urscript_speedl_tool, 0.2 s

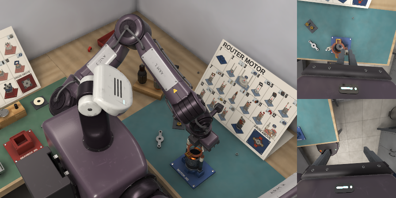R 408 931 352, 0 100 0, 59 0 -81, 110. L 189 1071 723, 20 97 16, 62 0 -78, 12. Base. Camera 1269, 0 75 66, 100 0 0

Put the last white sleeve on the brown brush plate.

speedl(in_tool([0.000, 0.000, 0.000, 0.00, 0.00, 0.00]), a=5) # right
rq_move(0) # right
speedl(in_tool([-0.006, 0.000, 0.019, 0.02, 0.01, -0.02]), a=5) # left
rq_move(255) # left
set_base([0.000, 0.000, 0.00])
